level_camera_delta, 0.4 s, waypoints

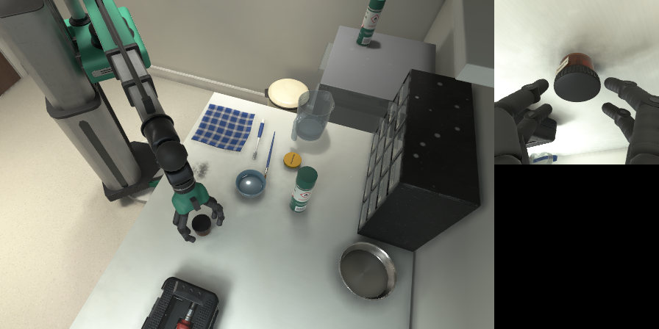R -123 804 327, 22 91 -34, 83 0 55, 69, tips 18 -42 147, 18 43 147, -18 42 146, -18 -42 147. Camera 851, 0 83 56, 100 0 0

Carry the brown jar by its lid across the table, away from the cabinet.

R500439500500500500499t500500501i500500500m500500500r500500500
